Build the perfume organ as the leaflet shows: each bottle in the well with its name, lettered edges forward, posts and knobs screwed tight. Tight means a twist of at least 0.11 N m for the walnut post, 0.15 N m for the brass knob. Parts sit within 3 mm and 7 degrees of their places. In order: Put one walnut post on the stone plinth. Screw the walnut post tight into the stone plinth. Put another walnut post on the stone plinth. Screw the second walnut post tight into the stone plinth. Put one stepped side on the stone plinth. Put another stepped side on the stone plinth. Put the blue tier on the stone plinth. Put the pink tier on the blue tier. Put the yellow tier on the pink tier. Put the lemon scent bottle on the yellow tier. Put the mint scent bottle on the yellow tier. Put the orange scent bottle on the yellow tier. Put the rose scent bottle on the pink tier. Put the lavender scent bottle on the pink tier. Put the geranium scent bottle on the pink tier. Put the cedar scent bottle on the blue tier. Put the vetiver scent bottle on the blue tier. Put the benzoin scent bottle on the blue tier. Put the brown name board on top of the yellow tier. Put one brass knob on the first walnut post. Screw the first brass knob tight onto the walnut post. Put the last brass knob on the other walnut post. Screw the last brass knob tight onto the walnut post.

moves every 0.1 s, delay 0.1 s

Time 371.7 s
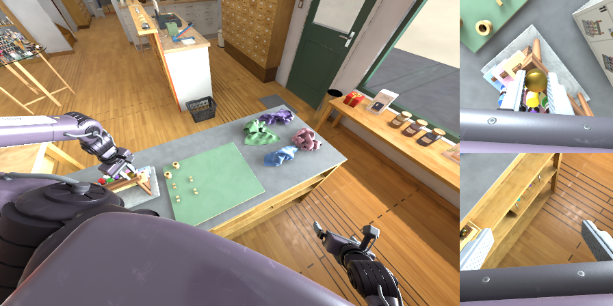C553 R590653277526577559591500459110e554605158 L387651332500600500458500409026e378533276

L500499499500551501500
L500499499500551500500
L500499499501551500500
L500499499501552500500
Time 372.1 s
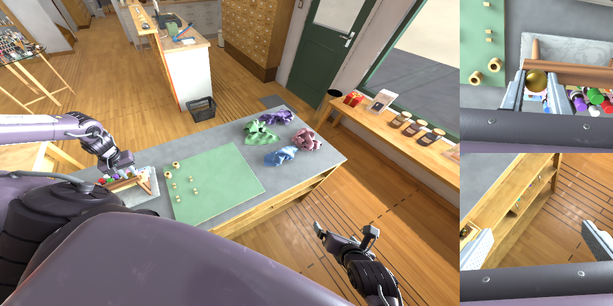C553 R590653277526577559591500459110e554605158 L387651332500600500407500464026e378531277

L500499497500552500500
L500499497500552500500e502496503
L500499497500552500500
L500499498500552500500
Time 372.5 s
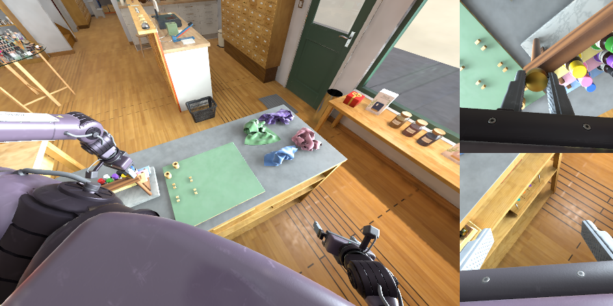C553 R590653277526577559591500459110e554605157 L387651332500600500408500540027e379529279

L500499499500552500500
L500499499500552500500
L501499499501552500500
L500499499501552500500e503495503
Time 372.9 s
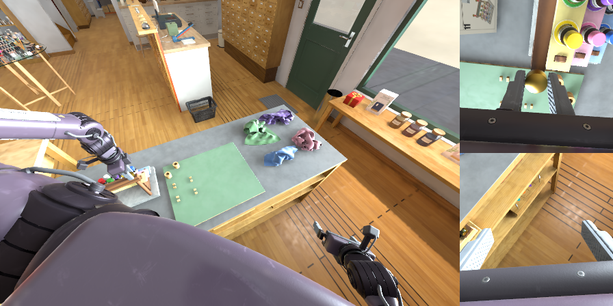C553 R590653277526577559591500459110e554605158 L387651332500600500463500593026e381526281

L500499498500549500500
L501499498500530500500
L501499498500511500500
hold
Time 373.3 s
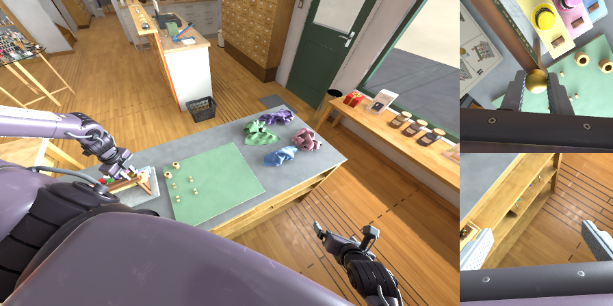C553 R590653277526577559591500459110e554605158 L387651332500600500525500597026e383524283

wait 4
L501499498
hold
hold
L502499498500500500511
hold
hold
hold
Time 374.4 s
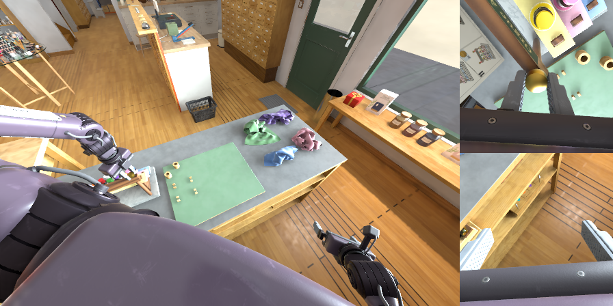C553 R590653277526577559591500459110e554605158 L387651332500600500527500596026e383524283

hold
hold
L499493499
L499483498
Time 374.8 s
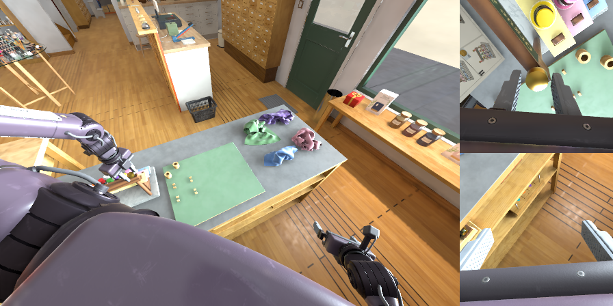C553 R590653277526577559591500459110e554605158 L388651332500600500527500596037e383524283

L500477496500500500523
L498476493
L494481486
L489489477
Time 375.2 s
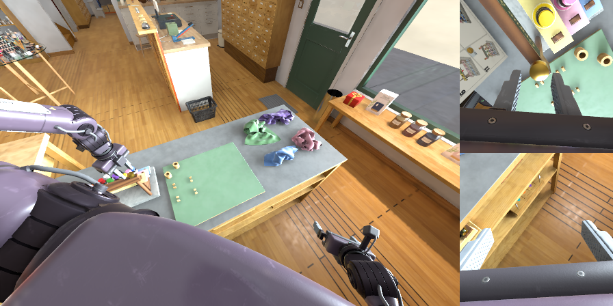C553 R590653277526577559591500459110e554605158 L387642331500600500527500596037e385517279

L485495468
L481498461
L480498457
L480496457
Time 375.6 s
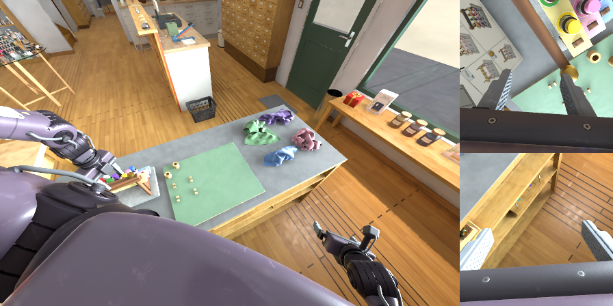C553 R590653277526577559591500459110e554605158 L380640318500600500527500596060e388509272

L482495461e516480499
L485496467e520481514
L488498475e515488517
L492500483e509494514
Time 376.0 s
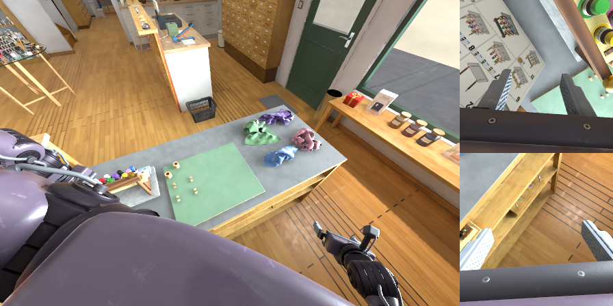C553 R590653278526576559591500459110e554605158 L372638302500600500527500596060e394501272

L495501489e505498509
L498500494e502499503
Le501499500
hold
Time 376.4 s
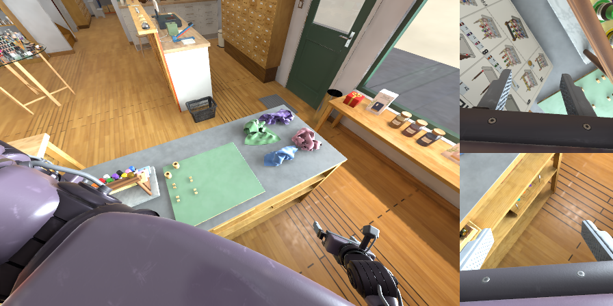C553 R590653277526577559591500459110e554605158 L369638296500600500527500596060e397500275

hold
hold
hold
hold
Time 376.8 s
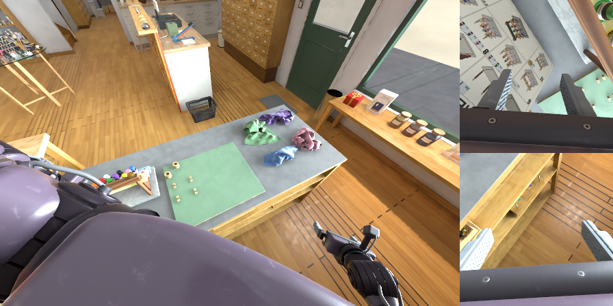C553 R590653277526577559591500459110e554605158 L369638296500600500527500596060e397500275

hold
hold
hold
hold
